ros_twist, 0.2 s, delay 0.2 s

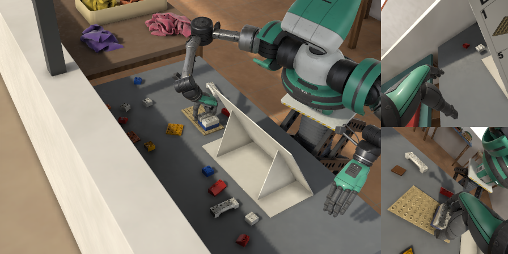R 370 -299 46, 0 0 -100, -97 24 0, 46, tips 15 5 124, 15 89 125, 6 43 73, -10 41 64, -22 40 58. L 473 364 148, 0 1 -100, -100 0 0, 96, tips 15 12 123, 21 -106 124, 4 -106 125, -13 -107 122, -28 -104 102. Base. Camera 1455 725 1189, -54 -56 -63, -72 70 0

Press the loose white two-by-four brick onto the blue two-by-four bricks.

right_twist: {linear: {x: -0.003, y: 0.006, z: 0.027}, angular: {x: 0.01, y: 0.02, z: 0.00}}
right_gripper: {position: 0.024}
right_thumb: {thumb_x: 0.000, thumb_y: 0.024, thumb_z: 0.000}
right_index: {index_x: 0.001, index_y: -0.035, index_z: 0.000}
right_middle: {middle_x: 0.000, middle_y: 0.000, middle_z: 0.000}
right_ring: {ring_x: 0.000, ring_y: 0.000, ring_z: 0.000}
right_little: {little_x: 0.000, little_y: 0.000, little_z: 0.000}
left_twist: {linear: {x: 0.000, y: 0.000, z: 0.000}, angular: {x: 0.00, y: 0.00, z: 0.00}}
left_gripper: {position: 0.096}
left_thumb: {thumb_x: 0.000, thumb_y: 0.000, thumb_z: 0.000}
left_index: {index_x: 0.000, index_y: 0.000, index_z: 0.000}
left_middle: {middle_x: 0.000, middle_y: 0.000, middle_z: 0.000}
left_ring: {ring_x: 0.000, ring_y: 0.000, ring_z: 0.000}
left_little: {little_x: 0.000, little_y: 0.000, little_z: 0.000}
cmd_vel: {linear: {x: 0.000, y: 0.000}, angular: {z: 0.00}}
